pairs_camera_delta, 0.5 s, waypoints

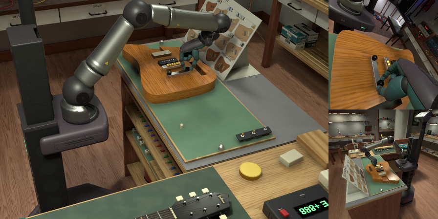R 98 -178 1783, -4 81 58, -97 -17 18, 5, tips 15 32 124, 15 61 126, 6 43 72, -10 40 64, -21 39 57. Base. Camera 1831, 2 -81 -58

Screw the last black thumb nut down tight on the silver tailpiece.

position x=+0 y=+0 z=+0 rotation rx=-1.3 ry=+35.1 rz=+24.6 grip=-5 thumb thumb_x=+0 thumb_y=+6 thumb_z=-2 index index_x=+1 index_y=-10 index_z=-3 middle middle_x=+0 middle_y=+0 middle_z=-6 ring ring_x=+0 ring_y=+0 ring_z=-4 little little_x=+0 little_y=+1 little_z=-4 | base forward=+0 left=+0 turn_left=+0.0
